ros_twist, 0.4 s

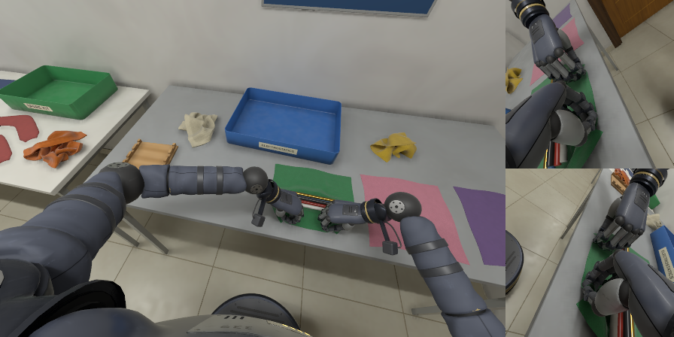R 413 -189 13, 0 4 -100, 16 99 4, 0, tips 16 47 119, 21 57 123, 4 58 123, -12 59 122, -28 61 109. L 419 -50 12, 0 -4 -100, -7 100 -4, 0, tips 16 -50 118, 21 -57 123, 4 -59 123, -12 -60 122, -28 -62 110. Base. Head 10 52. Camera 123 13 649, 61 11 -79, 17 -98 0

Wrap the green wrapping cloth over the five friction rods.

right_twist: {linear: {x: 0.002, y: 0.007, z: 0.001}, angular: {x: 0.00, y: 0.00, z: 0.00}}
right_gripper: {position: 0.000}
right_thumb: {thumb_x: 0.002, thumb_y: 0.007, thumb_z: -0.003}
right_index: {index_x: -0.001, index_y: -0.007, index_z: -0.004}
right_middle: {middle_x: 0.000, middle_y: -0.006, middle_z: -0.002}
right_ring: {ring_x: 0.000, ring_y: -0.007, ring_z: 0.000}
right_little: {little_x: 0.002, little_y: -0.007, little_z: 0.000}
left_twist: {linear: {x: 0.001, y: -0.006, z: -0.002}, angular: {x: 0.00, y: 0.00, z: 0.00}}
left_gripper: {position: 0.000}
left_thumb: {thumb_x: 0.001, thumb_y: -0.009, thumb_z: -0.003}
left_index: {index_x: -0.001, index_y: 0.010, index_z: -0.003}
left_middle: {middle_x: 0.000, middle_y: 0.005, middle_z: 0.000}
left_ring: {ring_x: 0.000, ring_y: 0.003, ring_z: 0.000}
left_little: {little_x: 0.000, little_y: 0.002, little_z: 0.000}
cmd_vel: {linear: {x: 0.000, y: 0.000}, angular: {z: 0.000}}
head: {pan: 0.00, tilt: 0.00}
